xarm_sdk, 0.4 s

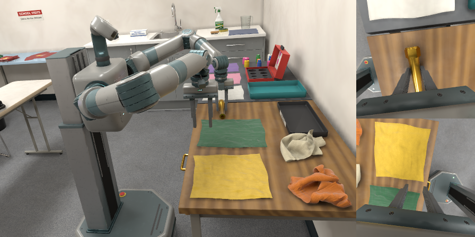R 511 -217 978, 0 0 -100, -100 0 0, 50. L 580 253 840, 0 0 -100, 100 4 0, 35. Base. Camera 604 -1266 1497, -16 89 -42, 99 14 -9
right.set_servo_cartesian([511.0, -216.7, 978.1, -179.9, 0.1, -89.8])
right.set_gripper_position(335)
left.set_servo_cartesian([580.3, 252.6, 839.7, -179.8, 0.2, 92.4])
left.set_gripper_position(234)
base.move(0.0, 0.0, 0.0)

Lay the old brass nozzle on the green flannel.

right.set_servo_cartesian([510.9, -216.6, 978.3, -179.9, 0.2, -89.8])
left.set_servo_cartesian([581.3, 239.7, 872.9, -180.1, 0.2, 92.4])
left.set_gripper_position(3)
base.move(-0.2, 0.2, 0.0)
